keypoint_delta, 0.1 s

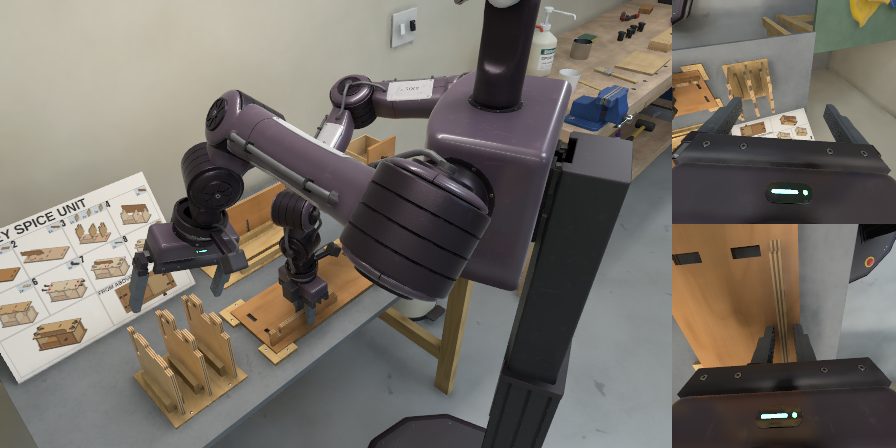R -81 867 824, 0 100 0, 70 0 -71, 24. L -232 526 543, -37 93 -1, -76 -31 -57, 110. Base. Camera 901, -1 60 80, 100 1 0

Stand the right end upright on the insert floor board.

R500494500 L500500500500500500500500500 B500500500
